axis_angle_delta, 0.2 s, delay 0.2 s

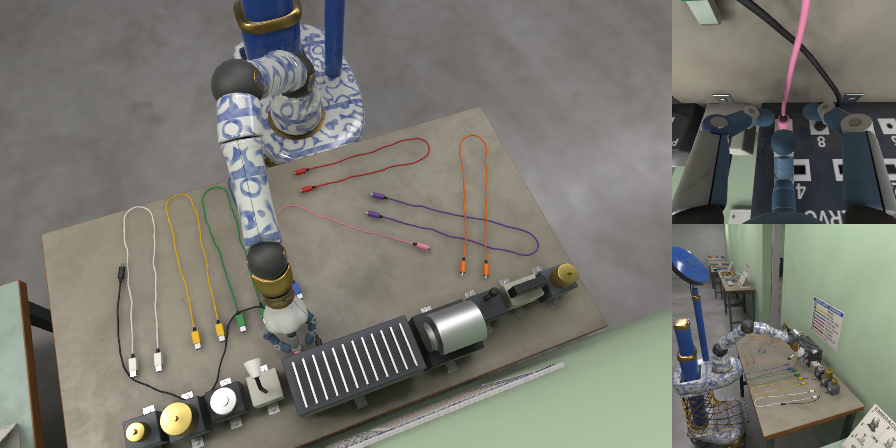R 688 -191 48, 55 1 -84, 41 87 28, 34, tips 0 -21 142, 28 17 146, 18 -10 95. Base. Camera 857 -187 1086, -37 15 -92, 33 94 2

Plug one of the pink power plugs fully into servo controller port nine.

position: -0.4 0.0 0.6; gripper: 3.4; thumb: 0.0 0.0 0.0; index: 0.1 0.0 0.1; middle: 0.0 0.0 0.0
base: 0.0 0.0 0.0
